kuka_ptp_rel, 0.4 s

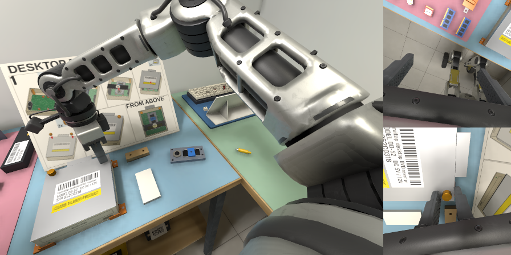R joints 114 11 -127 78 -58 67 142, 503 -60 57, 0 0 -100, 100 0 0, 24. L joints -21 134 42 107 132 -89 40, 371 253 257, 0 0 -100, 0 -100 0, 110. Torso joints 308. Head -40 38. Camera 106 -55 394, 60 -51 -62, -64 -77 0

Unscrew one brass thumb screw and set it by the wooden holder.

R: PTP_REL {A1 0.45, A2 -0.32, A3 -0.69, A4 0.12, A5 0.66, A6 -0.42, A7 6.42}
R: GRIP(8.5)
L: PTP_REL {A1 0.05, A2 -0.05, A3 -0.01, A4 0.04, A5 -0.01, A6 -0.02, A7 0.01}
